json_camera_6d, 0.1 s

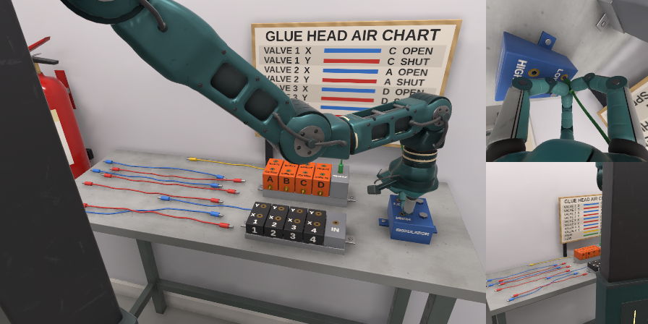R 376 78 782, 21 47 86, 17 -88 44, 6, tips 0 -6 131, 13 8 137, -11 6 136. Base. Camera 534, -5 -87 -48
{"arm": {"position": [0.376, 0.078, 0.782], "rotation": [-0.963, -0.050, 0.264, 0.167, -0.881, 0.443], "gripper": 0.006, "thumb": [0.000, -0.006, 0.131], "index": [0.013, 0.008, 0.137], "middle": [-0.011, 0.006, 0.136]}, "base": [0.000, 0.000, 0.000]}

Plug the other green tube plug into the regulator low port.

{"arm": {"position": [0.376, 0.081, 0.782], "rotation": [-0.964, -0.056, 0.260, 0.172, -0.878, 0.447], "gripper": 0.000, "thumb": [0.000, -0.007, 0.132], "index": [0.002, 0.002, 0.129], "middle": [-0.001, 0.000, 0.129]}, "base": [0.000, 0.000, 0.000]}
